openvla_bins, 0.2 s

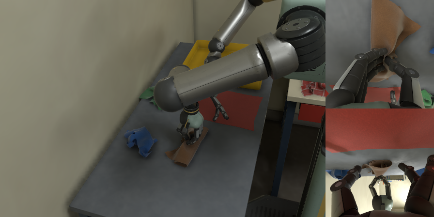R 177 31 1507, -19 98 -3, 94 17 -31, 90, tips 0 -55 145, 23 103 129, 0 53 147, -23 103 129. L 118 124 1385, 7 79 61, -91 -20 36, 0, tips 0 20 142, 23 8 143, 0 2 145, -23 8 142. Base. Camera 998, -7 -79 -61

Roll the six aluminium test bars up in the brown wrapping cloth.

128 128 128 128 128 128 182 128 128 128 128 128 128 128 128 128 128 128 128 126 127 129 128 128 128 0 128 130 129 128 125 129 128 124 129 128 125 129 128 128 128
